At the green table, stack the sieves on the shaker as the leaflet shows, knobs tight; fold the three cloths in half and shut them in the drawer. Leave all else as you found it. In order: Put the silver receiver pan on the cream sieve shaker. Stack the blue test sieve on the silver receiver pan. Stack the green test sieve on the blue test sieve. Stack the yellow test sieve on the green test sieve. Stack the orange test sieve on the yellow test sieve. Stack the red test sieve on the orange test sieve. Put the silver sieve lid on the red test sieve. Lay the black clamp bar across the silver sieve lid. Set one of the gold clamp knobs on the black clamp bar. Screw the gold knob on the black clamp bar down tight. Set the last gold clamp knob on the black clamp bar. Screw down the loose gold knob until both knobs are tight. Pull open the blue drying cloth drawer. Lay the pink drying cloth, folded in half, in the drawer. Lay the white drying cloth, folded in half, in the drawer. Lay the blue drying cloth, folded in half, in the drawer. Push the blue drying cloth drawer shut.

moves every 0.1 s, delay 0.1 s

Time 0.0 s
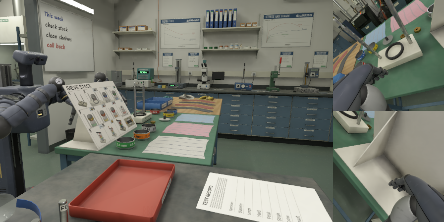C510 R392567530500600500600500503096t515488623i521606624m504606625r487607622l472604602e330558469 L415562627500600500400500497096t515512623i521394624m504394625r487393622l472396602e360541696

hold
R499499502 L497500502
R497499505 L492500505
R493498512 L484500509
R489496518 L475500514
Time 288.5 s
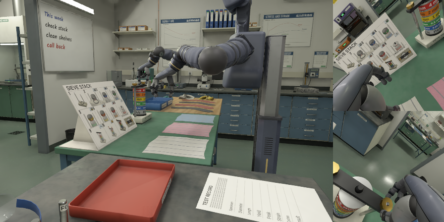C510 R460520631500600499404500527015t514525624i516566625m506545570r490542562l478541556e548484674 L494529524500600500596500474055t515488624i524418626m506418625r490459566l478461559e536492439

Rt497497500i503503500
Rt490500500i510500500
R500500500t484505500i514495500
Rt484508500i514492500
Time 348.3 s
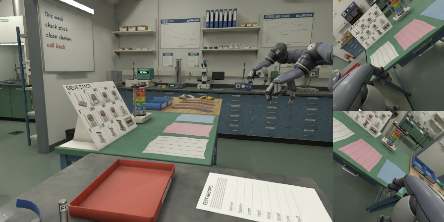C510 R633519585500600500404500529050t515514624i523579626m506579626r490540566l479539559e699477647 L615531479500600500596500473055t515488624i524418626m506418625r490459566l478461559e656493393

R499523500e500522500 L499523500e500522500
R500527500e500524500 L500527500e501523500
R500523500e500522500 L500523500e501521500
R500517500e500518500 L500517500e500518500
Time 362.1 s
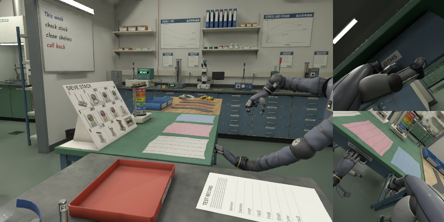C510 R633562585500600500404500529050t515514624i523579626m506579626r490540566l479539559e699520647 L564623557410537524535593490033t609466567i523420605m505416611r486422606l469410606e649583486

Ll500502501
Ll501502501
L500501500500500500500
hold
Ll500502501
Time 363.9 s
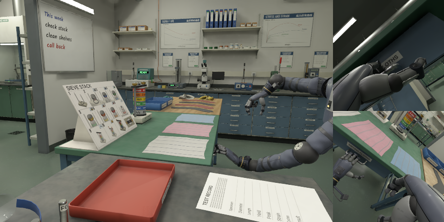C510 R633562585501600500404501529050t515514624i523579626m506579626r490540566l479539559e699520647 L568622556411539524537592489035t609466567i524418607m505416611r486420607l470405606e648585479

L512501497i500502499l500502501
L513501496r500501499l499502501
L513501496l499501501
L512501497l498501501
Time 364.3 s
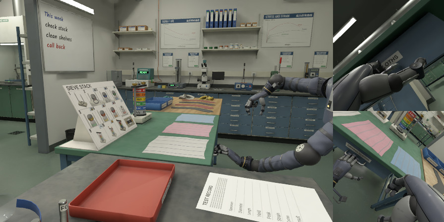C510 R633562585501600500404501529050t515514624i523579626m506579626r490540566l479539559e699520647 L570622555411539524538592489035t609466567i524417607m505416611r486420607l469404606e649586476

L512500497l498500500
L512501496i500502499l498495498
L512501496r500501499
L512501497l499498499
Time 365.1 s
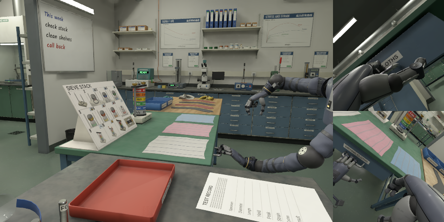C510 R633562585501600500404501529050t515514624i523579626m506579626r490540566l479539559e699520647 L574623554411539524538592489035t609466567i524416607m505416611r487418608l468396603e650588473

Ll499500500
Lr500502499l499501501
L507500498i500503499
L508500498i500502499
L510500497r500502499
L513500496l500499499
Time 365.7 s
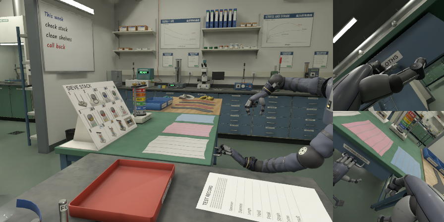C510 R633562585501600500404501529050t515514624i523579626m506579626r490540566l479539559e699520647 L574623554411539524538592490036t609467567i524415608m505416611r486417608l468397603e650588473

L516500495l500498499
L519500495t500501500
L521500495i500502499l500498499
L522500494r500502499
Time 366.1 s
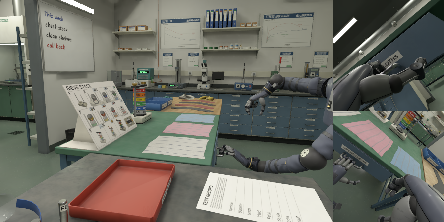C510 R633562585501600500404501529050t515514624i523579626m506579626r490540566l479539559e699520647 L578623553411539524538592489037t609467567i524414608m505416611r487417608l468396603e651589470

L523500494l500501500
L523500494i499503499l500501501
L523500494r500503499
L523500494l500502501
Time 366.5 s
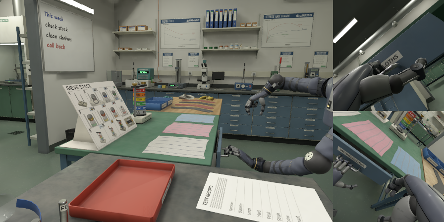C510 R633562585501600500404501529050t515514624i523579626m506579626r490540566l479539559e699520647 L585623551411539524538592490038t609467567i524414608m505416611r487416609l468397602e654591466

L523500494i500503499r500502500l500501501
L523500494l500501501
L523500494r500503499l500501501
L523500494l500499500e505503493
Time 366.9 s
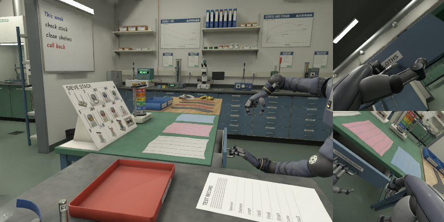C510 R633562585501600500404501529050t515514624i523579626m506579626r490540566l479539559e699520647 L592623549411539524538592490038t609467567i524413609m505416611r487415609l468397603e656593463

L523501494i499503499
L523501494l499498499
L523501494r500502499l499498499
L523501494i500503499
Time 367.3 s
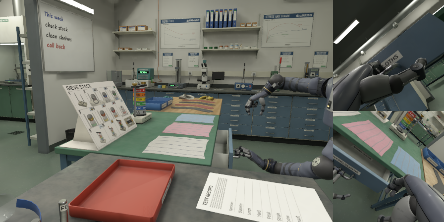C510 R633562585501600500404501529050t515514624i523579626m506579626r490540566l479539559e699520647 L598623547411539524538592490038t609467567i524413609m505416611r487415609l468397603e658594460

L523501494
L523501494l500501501
L523500494i499503500r500504499
L522501494r500503500
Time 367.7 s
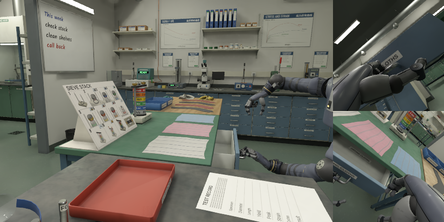C510 R633562585501600500404501529050t515514624i523579626m506579626r490540566l479539559e699520647 L605623546411539524538592490038t609467567i524412609m505416611r487414609l467395602e661595457

L521501494
L518501495l501502501
L515501496
L512501497m500499500r500504499l501502501
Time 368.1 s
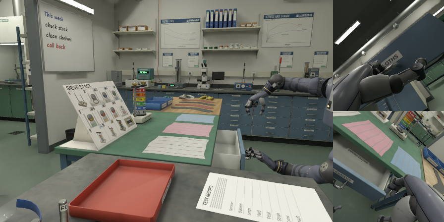C510 R633562585501600500404501529050t515514624i523579626m506579626r490540566l479539559e699520647 L611623544411539524538592490039t609467567i524411610m505416611r487414610l468397603e663596455

L510501497l500502501
Lm500498500
Ll500502501
Li500503499m500501500r500503499l500502501
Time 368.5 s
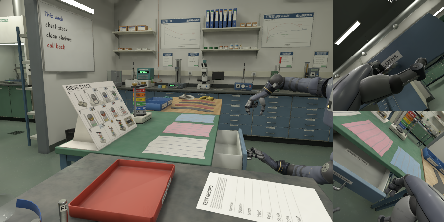C510 R633562585501600500404501529050t515514624i523579626m506579626r490540566l479539559e699520647 L613623544411539524538592490040t609467567i524411610m505414611r487414610l468398603e664597454

Li500502500
Lr500503500
L508501498l500502501
L509501498i499504499m500499500
L510501497r500504499
L511501497i499504499
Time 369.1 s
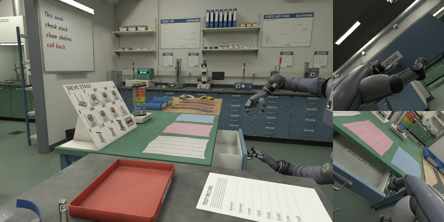C510 R633562585501600500404501529050t515514624i523579626m506579626r490540566l479539559e699520647 L613623543411539524538592489040t609467567i524411610m505414612r487413611l468399604e664597454

L512501497m500499500
L512501496
L513501496m500499500r501505499
L513501496m500499500
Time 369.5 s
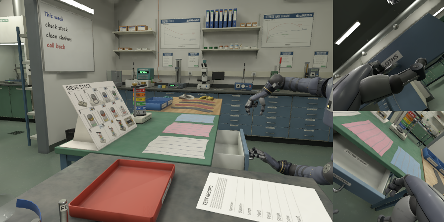C510 R633562585501600500404501529050t515514624i523579626m506579626r490540566l479539559e699520647 L615623543411539524538592489040t609467567i524411610m505413612r487413611l468399604e665597454

L513501496i500502500m500503499r500503499
L513501497r500502500
L512501497i499503500m500501500r500504500
L512501496m500499500
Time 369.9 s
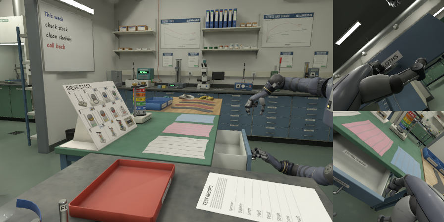C510 R633562585501600500404501529050t515514624i523579626m506579626r490540566l479539559e699520647 L618623542411539524538592490040t609467567i524410611m505414611r487413611l468399604e666597453

L513501496i499504499m500498500
L513501496r500505499
L513501496l501502501
L513502496i499504500m500499500
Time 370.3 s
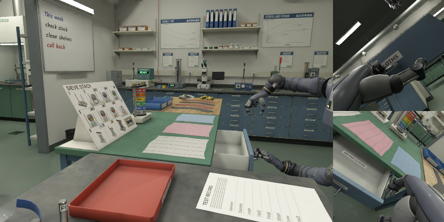C510 R633562585501600500404501529050t515514624i523579626m506579626r490540566l479539559e699520647 L620623542411539524538592489041t609467567i524410611m505413612r487413612l468399604e667598452

L513502497e502501501
L512502497m500499500l500502501e502500500
L512502496m500499499
L513502496m500499499r501506500l499502501
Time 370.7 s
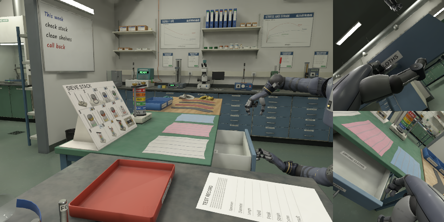C510 R633562585501600500404501529050t515514624i523579626m506579626r490540566l479539559e699520647 L622623541411539524537592489041t609467567i524410611m505412612r487413612l469399604e667598452

L513502496i499505499m500499500
L512502496
L512502496r500506499
L513502496i500502500m500505499r500502499
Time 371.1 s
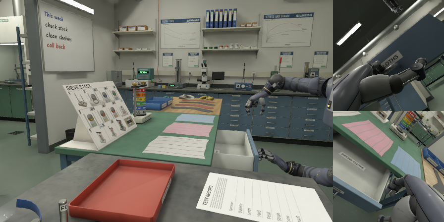C510 R633562585501600500404501529050t515514624i523579626m506579626r490540566l479539559e699520647 L625623540411539524537592489042t609467567i524410611m505410612r487413612l468399604e668598451

L513502496l500502501
L513502496i499504500m500501500r500505500
L513502497m500499500l501502501
L513502497i499505499
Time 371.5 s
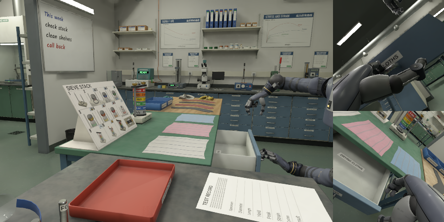C510 R633562585501600500404501529050t515514624i523579626m506579626r490540566l479539559e699520647 L627623540411539524537592489042t609467567i524410612m505412612r487413612l468399604e669598450

L513502496i499505500
L513502496m500499499
L512502496
L512502496l500502501
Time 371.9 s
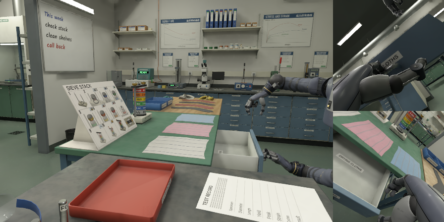C510 R633562585501600500404501529050t515514624i523579626m506579626r490540566l479539559e699520647 L630623539411539524537592489042t609467567i523410612m505411611r487413613l469399604e671599450

L513502496l499502501
L513503496
L513503496r500506499
L513503496r500506500
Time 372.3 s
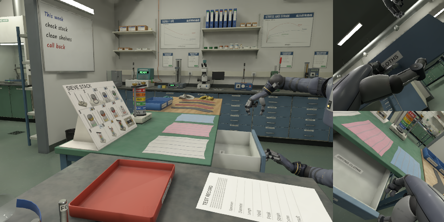C510 R633562585501600500404501529050t515514624i523579626m506579626r490540566l479539559e699520647 L632623538411539524537592490042t609467567i523410612m505410611r487413613l468399604e672599449

L512503496i500500499m500506500r500500499
L512502496l500502501
L512502496r500501499l501502501
L513502496i500502500m500503500r500503500
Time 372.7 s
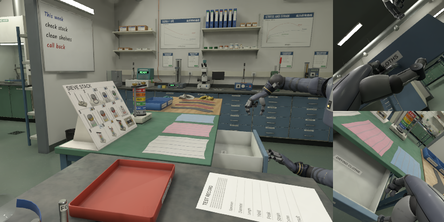C510 R633562585501600500404501529050t515514624i523579626m506579626r490540566l479539559e699520647 L634623538411539524537592489042t609467567i524408612m504412612r487411613l468399604e673599449

L513502496i500503500m500502499l501502501
L513502496
L513502496m500501499
L513502496l500502501
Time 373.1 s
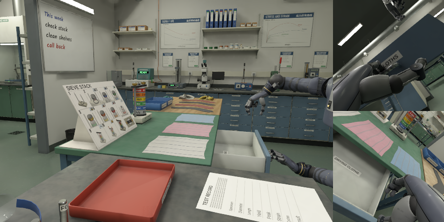C510 R633562585501600500404501529050t515514624i523579626m506579626r490540566l479539559e699520647 L637623537411539524537592489043t609467567i524408612m505412612r487411613l469398603e674600448

L512502496l499502501
L512502496
L513502496m500501500l498502501
L513502496
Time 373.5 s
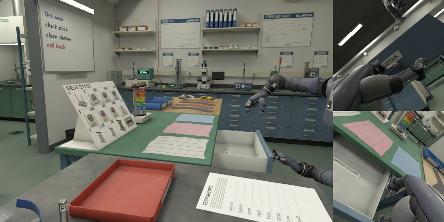C510 R633562585501600500404501529050t515514624i523579626m506579626r490540566l479539559e699520647 L639623536411539524537592489043t609467567i524408612m505411612r487410613l468398603e675600448

L513502496m500501499
L512502496m500501499l500502501
L512502496m500500499l501502501
L512502496l502502501
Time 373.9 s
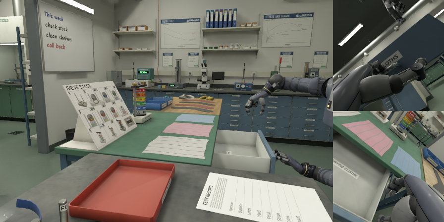C510 R633562585501600500404501529050t515514624i523579626m506579626r490540566l479539559e699520647 L642623536411539524537592490043t609467567i524408612m505411612r487410613l468398603e677600447

L513502496
L513502496i499504500e503501501
L513502496
L512502496l500502501
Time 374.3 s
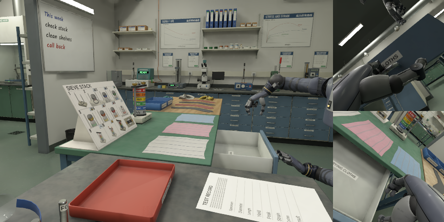C510 R633562585501600500404501529050t515514624i523579626m506579626r490540566l479539559e699520647 L644624535411539524537592490044t609467567i524408612m505410612r487410613l469397603e677600447

L512502496m500500499l499502501
L512502496
L512502496l498502501
L513502496
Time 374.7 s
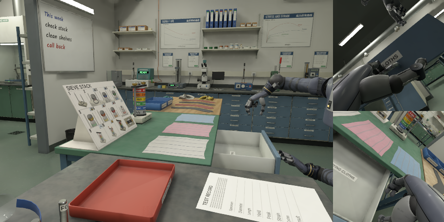C510 R633562585501600500404501529050t515514624i523579626m506579626r490540566l479539559e699520647 L646624535411539524537592489044t609467567i524407612m505410612r486410613l468397603e678601447

L513502496l499502501
L513502496l500502501
L512502496l501502501
L512502496r501505500l502502501
